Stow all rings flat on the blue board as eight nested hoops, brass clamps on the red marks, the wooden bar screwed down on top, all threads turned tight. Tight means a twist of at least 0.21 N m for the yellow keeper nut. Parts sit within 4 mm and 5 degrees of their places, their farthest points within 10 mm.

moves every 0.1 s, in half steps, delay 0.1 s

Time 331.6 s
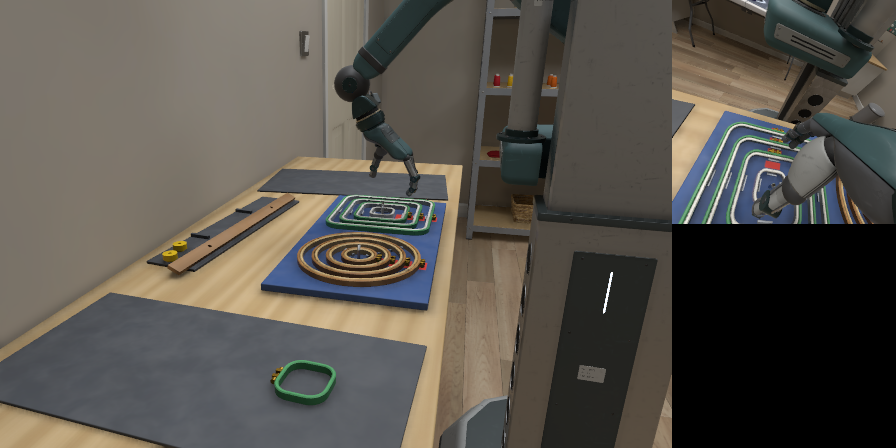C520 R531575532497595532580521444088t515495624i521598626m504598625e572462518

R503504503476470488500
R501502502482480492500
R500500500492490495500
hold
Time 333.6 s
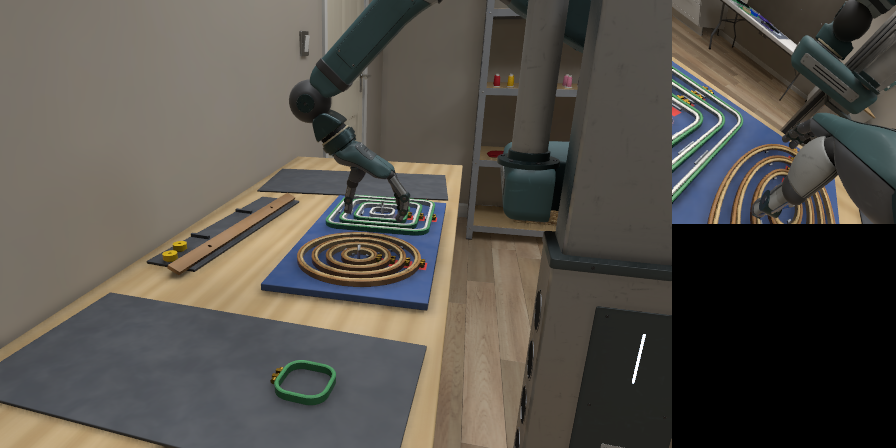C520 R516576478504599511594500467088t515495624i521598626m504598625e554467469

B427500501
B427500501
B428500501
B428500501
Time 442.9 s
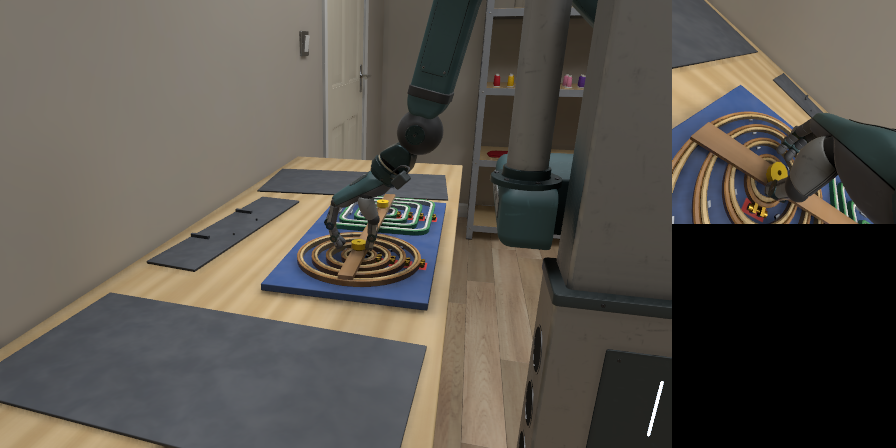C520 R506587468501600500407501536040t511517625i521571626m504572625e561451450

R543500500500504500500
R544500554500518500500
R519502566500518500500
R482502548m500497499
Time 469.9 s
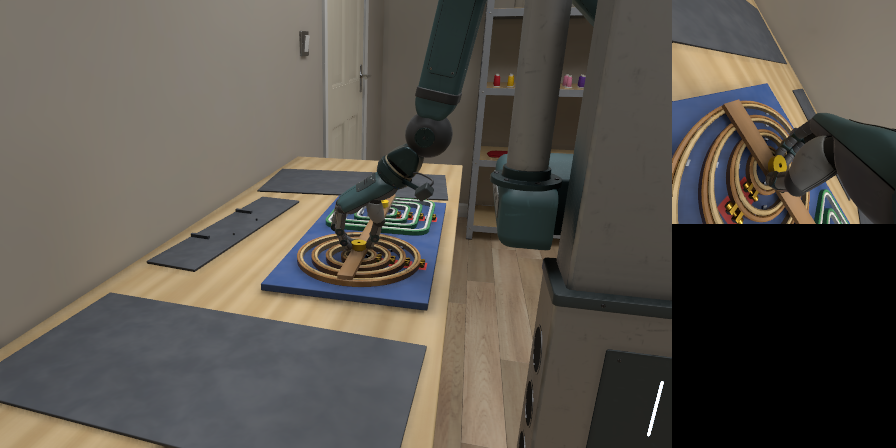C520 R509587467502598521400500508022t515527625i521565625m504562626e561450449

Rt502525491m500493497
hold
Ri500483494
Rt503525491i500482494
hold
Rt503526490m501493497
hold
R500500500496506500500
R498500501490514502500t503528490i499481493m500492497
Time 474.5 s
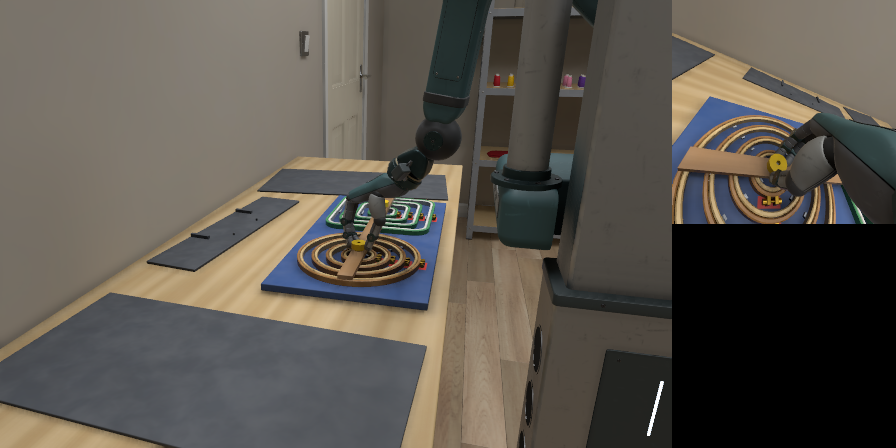C520 R510587468485597483424500565017t512530624i521564626m504561624e561451452

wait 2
Rt513526490i498481492m500496499
Rt505509498i499493498m500499500
Rt500499500i500501500m500501500
Rt500497500i500503500m500504500
Rt501496500i500505500m500505500
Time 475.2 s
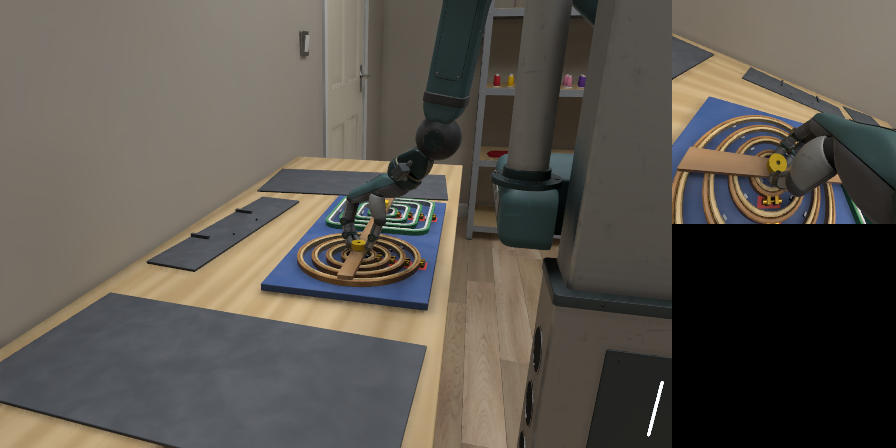C520 R510587468485597483424500565019t512528624i522565626m503560623e561451452

Rt503493500i499507500m501510501
Rt504494500i499504500m501509502
Rt503497500i499501500m501507502
Rt501500500m500506502
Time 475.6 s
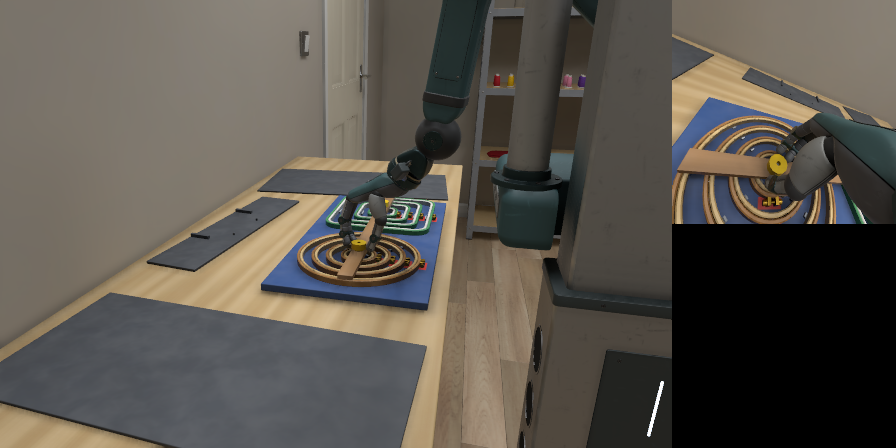C520 R510587468485597482425500566033t515522624i521572626m504569624e561451452

Rm500506502
Rt500501500
Rm500506502
Rt500501500m500499500
Rt500499500i500501499m500498499
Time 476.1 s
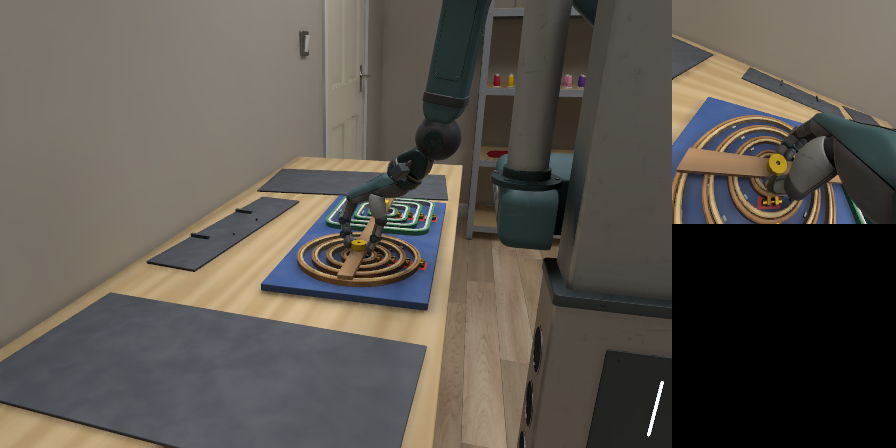C520 R510587468485597482425500566035t515522624i521571626m504574626e561451452

R503492501
R505482502500502500500
R507464502500500500500i500501500
R508448499504496499500t500493500i500507500m500506500
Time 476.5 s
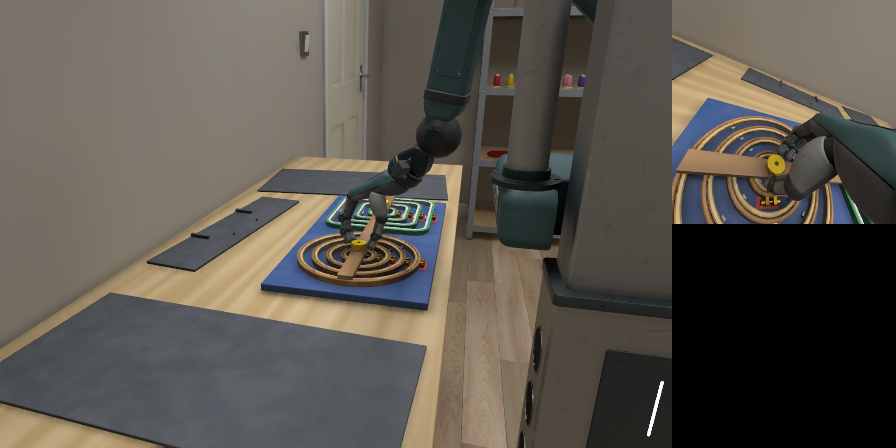C520 R510585468485597482425500566035t515522624i521572625m504572625e563450452

R516440496509488495500t500492500i500508500m500507500
R525438492512482491500
R530436488515478490500
R532436488515476488500
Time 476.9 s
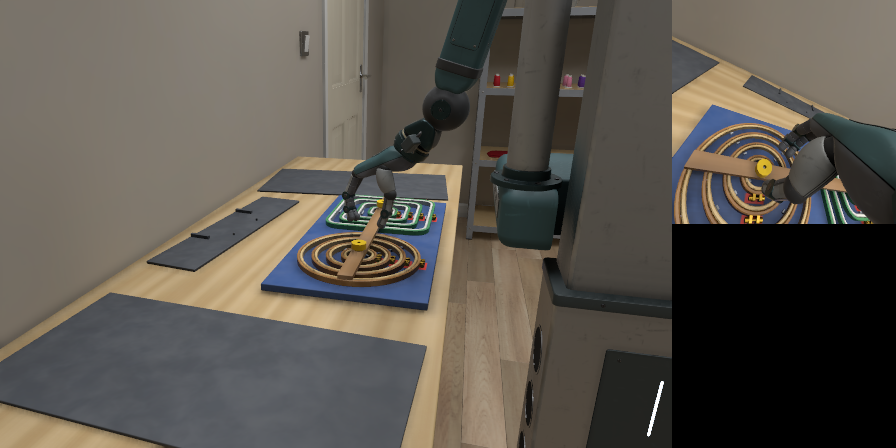C520 R514573468489599487420499560049t515515624i521579625m504579625e576441446

R530436488515476488500
R528442489513478490500
R521458492510482494500
R513474495507488495500
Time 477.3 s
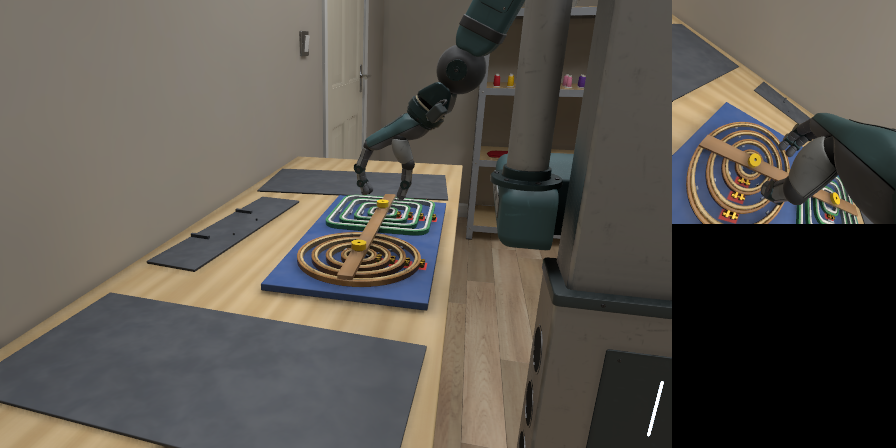C520 R520561466497600496412500547050t515514624i521580625m504579625e593434438

hold
hold
R500500500
hold
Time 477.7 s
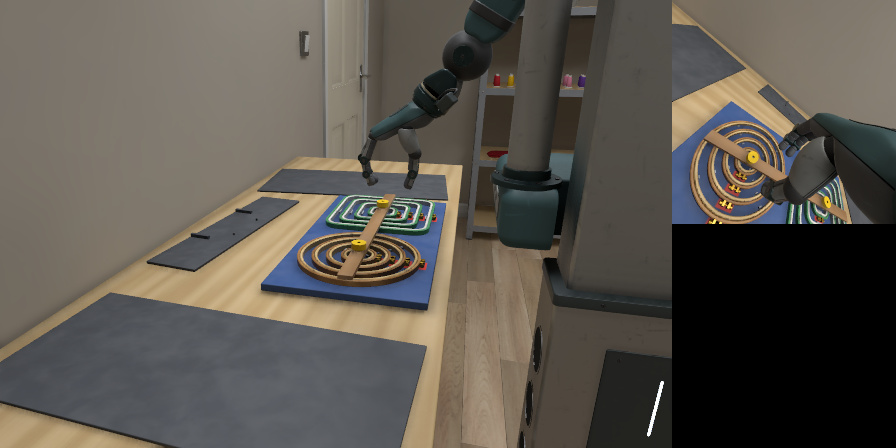C520 R522557465500600500409500541050t515514624i521580625m504579625e598433436

hold
R497502510t500506500i500496500m500495500
R493506522502502499500
R489514543504504499500i500496500m500495500
R487522565506506498500t500504500i500496500m500495500
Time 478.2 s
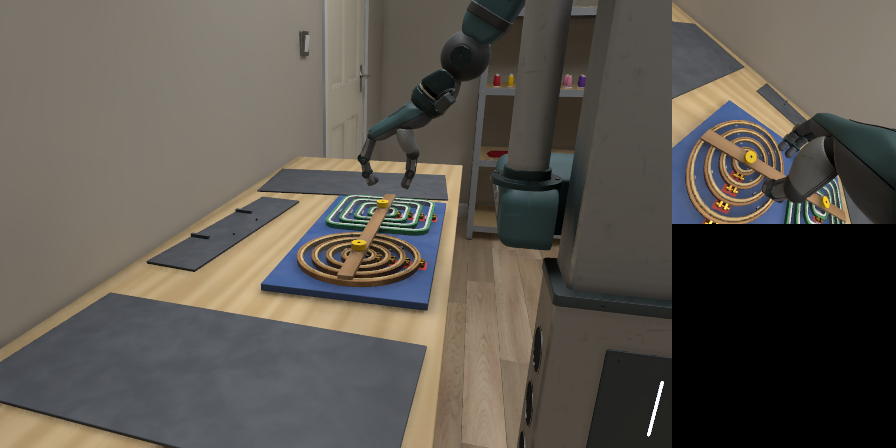C520 R522557468500600501409500541043t515518624i521577625m504576625e596433437

R487526582507506497500i500496500m500496500
R489528594509506496500t500503500i500496500
R496528600509508496500i500499500
R500528601509508496500t501512498i500493499m500496499
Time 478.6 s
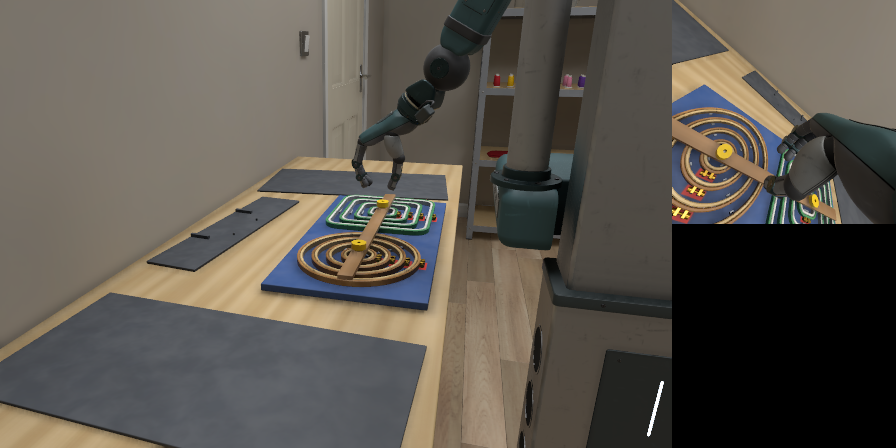C520 R519562481502600505411500545036t515521624i521573625m504571625e586437445

R507528602509508496500t500504500i500498500m500499500
R514528602509508496500t501512497i500492499m500495499
R518528602509508495500t499495501i500502501m500502501
R522528601509508495500t499494501
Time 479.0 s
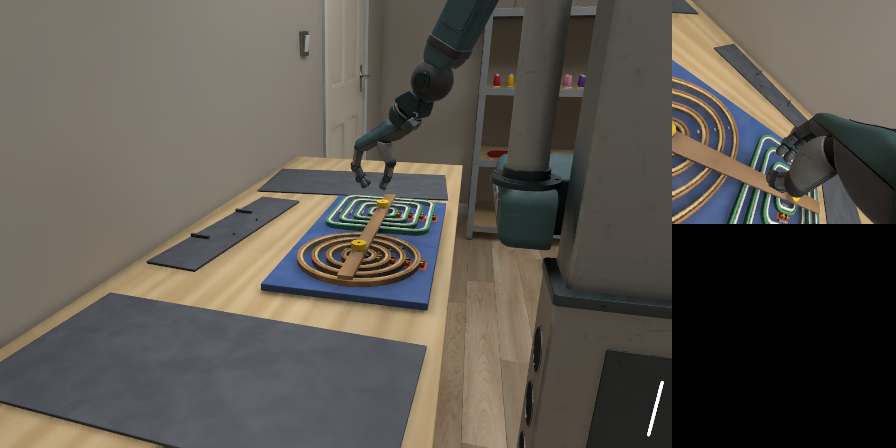C520 R519569505506599511414500551023t516529623i521567625m504568625e579442457

R524526596509508495500
R527524586507506495500
R524526568507504497500
R517530545506504498500
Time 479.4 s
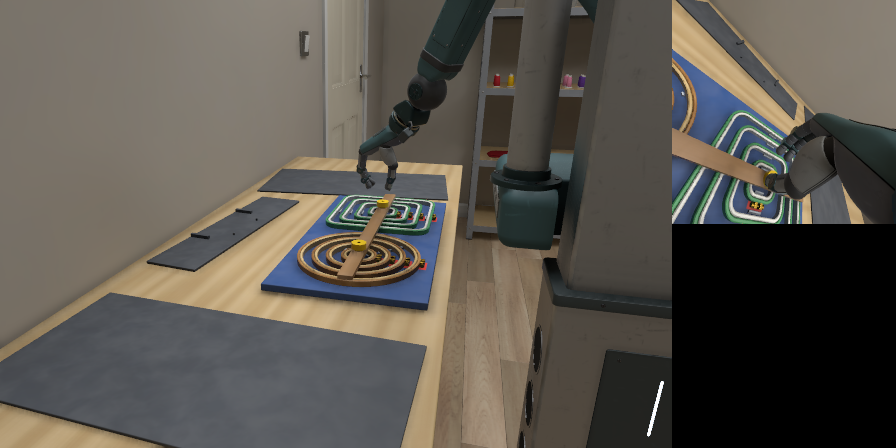C520 R522574523511598515416501555031t515524624i521570625m504570625e576448468

R511536524
R505542509
R501540502
R500530500
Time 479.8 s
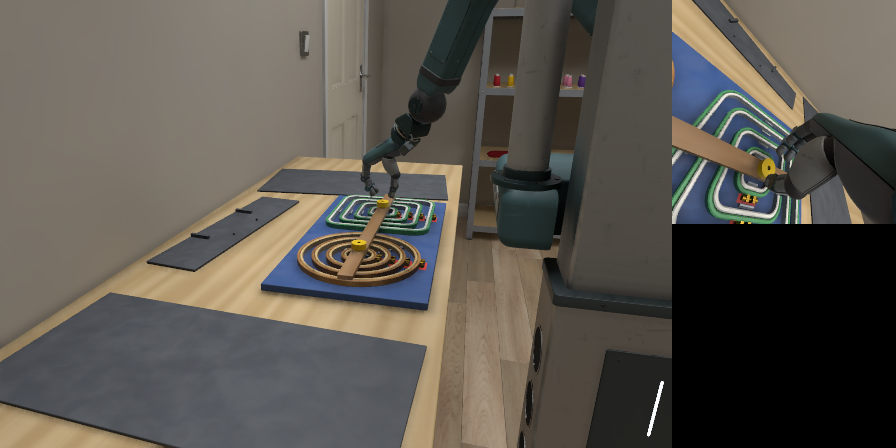C520 R525582531512598517417500556031t515524624i521570625m504570625e574454475

R499516498
hold
hold
R502500499
